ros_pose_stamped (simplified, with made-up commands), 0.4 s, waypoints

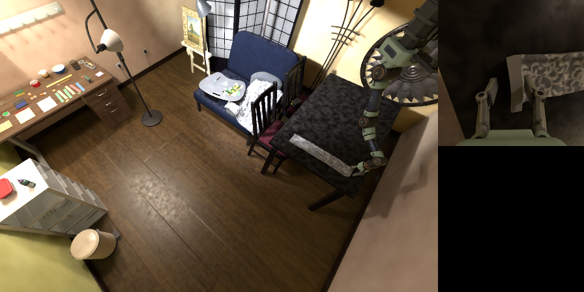R 436 -21 788, -5 -30 -95, -71 -66 24, 52. Base. Camera 978 -1158 2246, -51 2 -86, 6 100 -1
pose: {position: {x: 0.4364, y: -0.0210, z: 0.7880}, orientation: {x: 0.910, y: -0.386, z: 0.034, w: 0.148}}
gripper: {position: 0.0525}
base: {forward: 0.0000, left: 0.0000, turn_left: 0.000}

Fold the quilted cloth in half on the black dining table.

pose: {position: {x: 0.4345, y: -0.0232, z: 0.7856}, orientation: {x: 0.910, y: -0.387, z: 0.036, w: 0.145}}
gripper: {position: 0.0140}
base: {forward: -0.0001, left: -0.0001, turn_left: 0.000}
